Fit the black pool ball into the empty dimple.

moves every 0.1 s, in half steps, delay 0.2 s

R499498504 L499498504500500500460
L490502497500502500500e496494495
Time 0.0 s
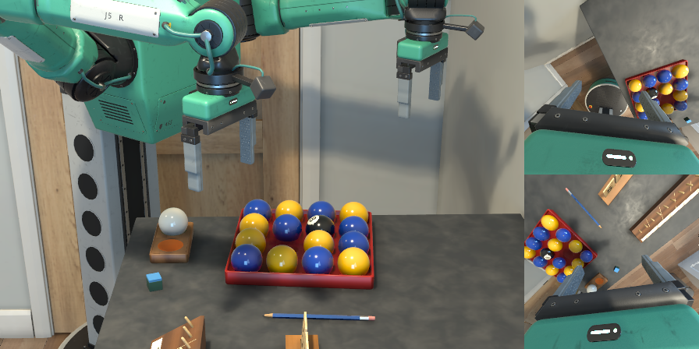C523 R484627542500600499441500419110e394562569 L569633630500600500442500419110e575600721

L475510490500504500500e492484487
L456520479500508500500e489490478
R499496502 L441526468500510500500
L431534463500508500500
L421540459500508500500
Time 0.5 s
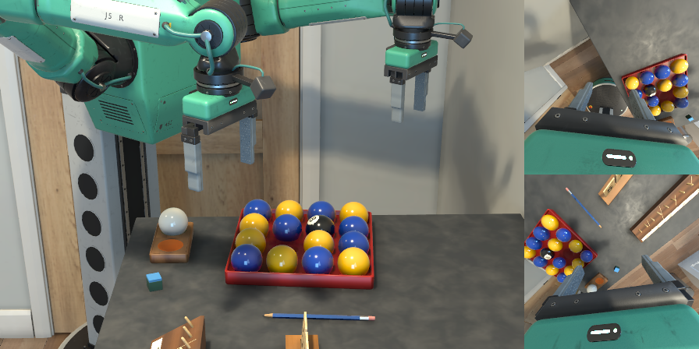C523 R484627542500600499441500419110e394563569 L562636626500600500438500421070e574597719

L418542457499510502500
L416544456497512500500
L417548458498512499500
L418552460500510500500
L426558462500510500500
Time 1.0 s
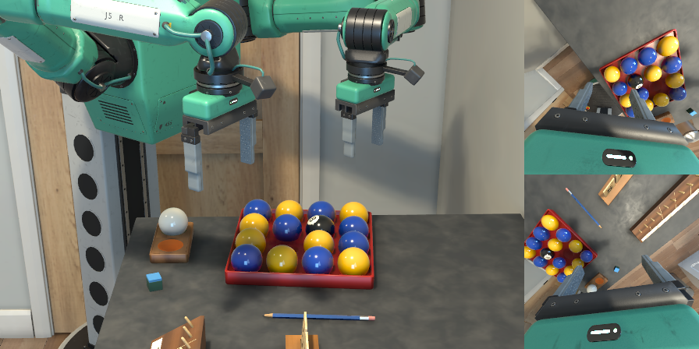C523 R484627542500600499442500419110e395562570 L538650613500600500430500428070e566604701

L440558467499510502500
L459554478499508502500
L475548490497508500500
L487532498
L496514502500502500500
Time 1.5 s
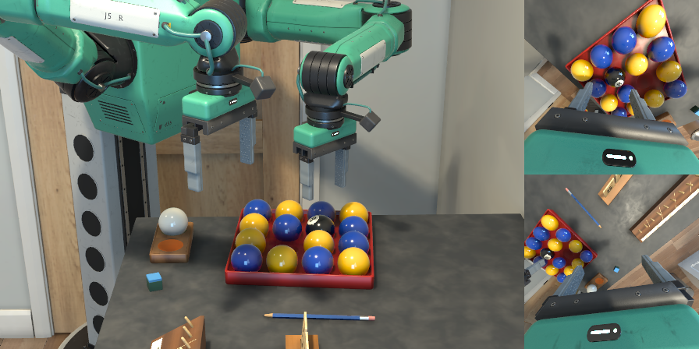C523 R484627542500600500441500419110e395562570 L523666604500600500424500435070e560612691

L500504503
L500500503
hold
hold
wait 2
L499496504
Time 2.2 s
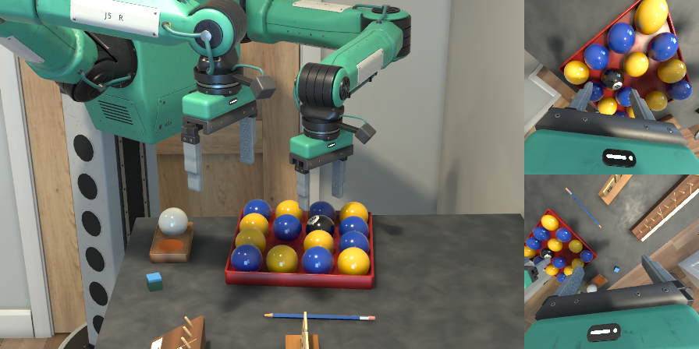C523 R484627542500600500441500419110e395562570 L523668604500600500424500436070e559613690

L498496506
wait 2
L500500503
L500514497
L499530494
L500542497498500499500
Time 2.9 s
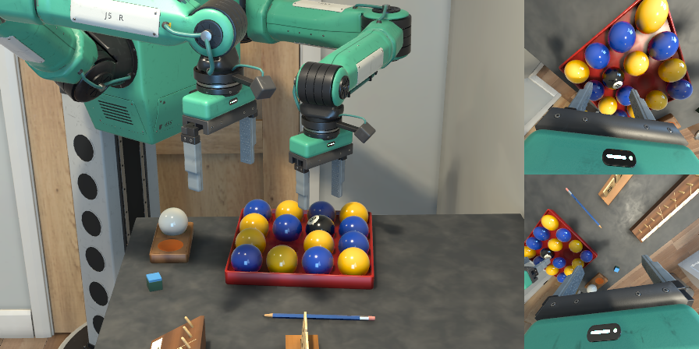C523 R484627542500600499441500419110e395562570 L523668604500600500424500436070e559614690

L499548502
L498544503
L500534503
L499520502
L499510502
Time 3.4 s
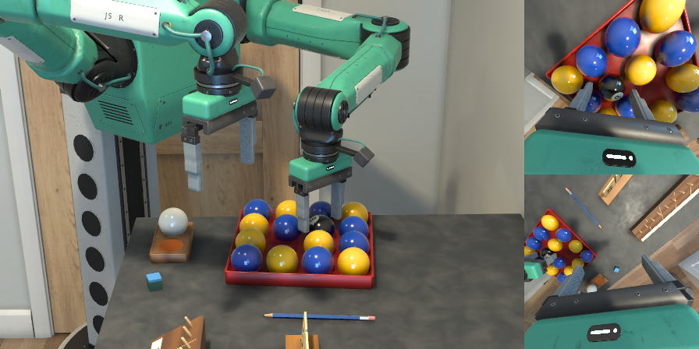C523 R484627542500600499441500419110e395562570 L523680603500600500424500435070e559620690

hold
L499500504
L499498504500500500470
hold
hold
